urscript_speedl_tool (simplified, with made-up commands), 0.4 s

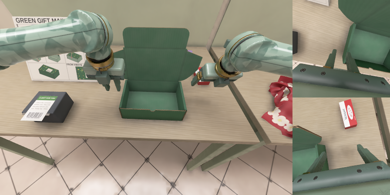R 244 336 361, 1 89 45, 100 -1 -1, 94. L -123 316 317, -1 98 17, 100 1 -4, 30. Base. Camera 1229, 0 76 65, 100 0 0

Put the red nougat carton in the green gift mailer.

right: speedl(in_tool([0.126, 0.117, 0.112, 0.01, -0.13, -0.05]), a=5)
right: rq_move(38)
left: speedl(in_tool([-0.001, 0.000, 0.001, 0.00, 0.00, 0.00]), a=5)
left: rq_move(186)
set_base([0.000, 0.000, 0.000])
